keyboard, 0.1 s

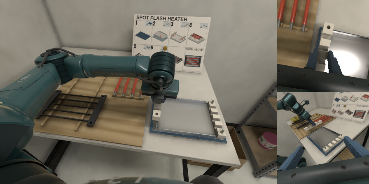R 395 275 179, -70 31 65, 68 0 73, 110. L 76 372 362, 9 92 39, 98 -2 -19, 25. Base. Camera 470, 0 68 73, 100 0 0

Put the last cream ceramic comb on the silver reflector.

L> d1 f3 x25
